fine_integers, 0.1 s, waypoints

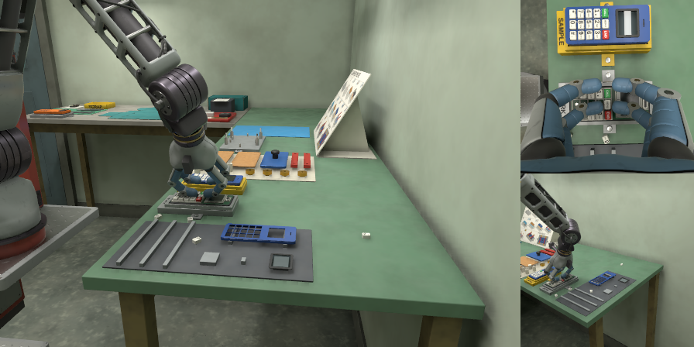R 751 83 857, 0 47 -88, 100 0 0, 12, tips 18 -14 130, 18 14 130, -18 14 130, -18 -14 130. Base. Camera 964 -663 1141, -11 95 -31, 99 12 0
75064,8259,85654,-19527,-19491,-4875,1221,1842,-1410,13018,1842,1411,13019,-1842,1421,13035,-1842,-1406,13048,0,0,0

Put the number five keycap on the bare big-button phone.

75246,7788,86851,-19502,-19519,-4876,1218,1842,-1353,13021,1842,1339,13013,-1842,1435,13028,-1842,-1369,13042,-32,0,0
